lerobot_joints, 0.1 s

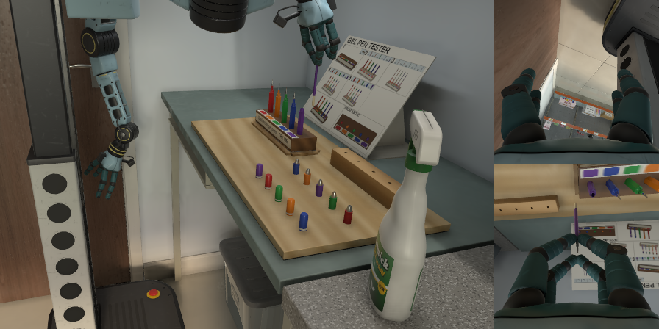R joints 51 59 -46 115 59 -91 -43, 513 -269 1172, 37 -2 -93, 5 100 0, 0, tips 19 -7 130, 19 9 131, -19 6 131, -19 -5 131. L joints -12 21 -51 44 -147 49 -46, -20 283 643, -51 8 -86, 27 -93 -25, 112, tips 19 66 131, 19 -66 131, -19 -66 131, -19 66 131. Torso joints 899. Base. Camera 15 -1149 1323, 32 86 -40, 94 -32 5
{"right_j1.pos": 50.7, "right_j2.pos": 58.6, "right_j3.pos": -45.9, "right_j4.pos": 114.8, "right_j5.pos": 59.2, "right_j6.pos": -91.0, "right_j7.pos": -43.0, "right_grip.pos": 0, "right_thumb_x.pos": 19.0, "right_thumb_y.pos": -7.2, "right_thumb_z.pos": 130.3, "right_index_x.pos": 18.6, "right_index_y.pos": 8.9, "right_index_z.pos": 130.8, "right_middle_x.pos": -18.6, "right_middle_y.pos": 5.5, "right_middle_z.pos": 130.6, "right_ring_x.pos": -18.6, "right_ring_y.pos": -5.1, "right_ring_z.pos": 130.7, "left_j1.pos": -12.5, "left_j2.pos": 21.5, "left_j3.pos": -50.6, "left_j4.pos": 44.4, "left_j5.pos": -147.0, "left_j6.pos": 48.6, "left_j7.pos": -45.8, "left_grip.pos": 100, "left_thumb_x.pos": 18.6, "left_thumb_y.pos": 66.1, "left_thumb_z.pos": 131.1, "left_index_x.pos": 18.6, "left_index_y.pos": -66.1, "left_index_z.pos": 131.0, "left_middle_x.pos": -18.6, "left_middle_y.pos": -66.1, "left_middle_z.pos": 131.0, "left_ring_x.pos": -18.6, "left_ring_y.pos": 66.1, "left_ring_z.pos": 131.0, "t1.pos": 898.5, "forward.pos": 0.0, "left.pos": 0.0, "turn_left.pos": 0.0}

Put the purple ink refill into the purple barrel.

{"right_j1.pos": 50.5, "right_j2.pos": 54.9, "right_j3.pos": -48.1, "right_j4.pos": 117.1, "right_j5.pos": 56.9, "right_j6.pos": -91.2, "right_j7.pos": -42.0, "right_grip.pos": 0, "right_thumb_x.pos": 19.0, "right_thumb_y.pos": 4.1, "right_thumb_z.pos": 125.2, "right_index_x.pos": 18.6, "right_index_y.pos": -9.7, "right_index_z.pos": 121.3, "right_middle_x.pos": -18.6, "right_middle_y.pos": -11.9, "right_middle_z.pos": 121.0, "right_ring_x.pos": -18.6, "right_ring_y.pos": 12.4, "right_ring_z.pos": 121.1, "left_j1.pos": -12.5, "left_j2.pos": 21.5, "left_j3.pos": -50.6, "left_j4.pos": 44.5, "left_j5.pos": -147.1, "left_j6.pos": 48.6, "left_j7.pos": -45.7, "left_grip.pos": 100, "left_thumb_x.pos": 18.6, "left_thumb_y.pos": 66.1, "left_thumb_z.pos": 131.0, "left_index_x.pos": 18.6, "left_index_y.pos": -66.1, "left_index_z.pos": 131.0, "left_middle_x.pos": -18.6, "left_middle_y.pos": -66.1, "left_middle_z.pos": 131.0, "left_ring_x.pos": -18.6, "left_ring_y.pos": 66.1, "left_ring_z.pos": 131.0, "t1.pos": 898.5, "forward.pos": 0.0, "left.pos": 0.2, "turn_left.pos": 0.0}
